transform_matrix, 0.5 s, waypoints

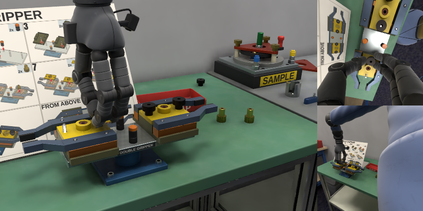R 659 163 121, 0 0 -100, -100 10 0, 17, tips 0 -21 177, 15 19 178, -15 18 179. Camera 179 495 362, 66 -65 -38, -70 -71 0
matrix: -0.100 -0.995 0.004 0.659 -0.995 0.100 -0.005 0.163 0.004 -0.004 -1.000 0.121; gripper: 0.017; thumb: 0.000 -0.021 0.177; index: 0.015 0.019 0.178; middle: -0.015 0.018 0.179

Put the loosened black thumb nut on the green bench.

matrix: -0.014 -1.000 0.003 0.659 -1.000 0.014 -0.003 0.163 0.003 -0.003 -1.000 0.122; gripper: 0.000; thumb: 0.000 -0.014 0.175; index: 0.015 0.016 0.177; middle: -0.015 0.011 0.177
